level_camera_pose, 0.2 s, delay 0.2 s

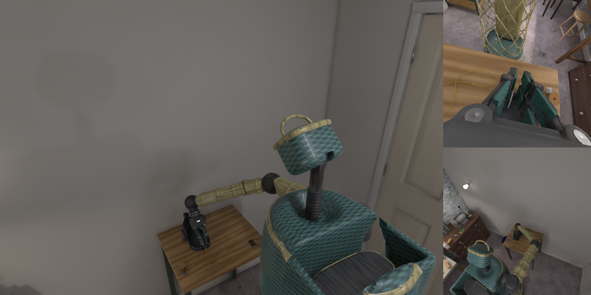R -166 1179 1168, 27 76 -60, -91 0 -42, 12. Camera 1313, -2 45 89, 100 5 0
R459795542527576440409500458012

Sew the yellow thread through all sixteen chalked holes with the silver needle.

R459796541526576440409500459012
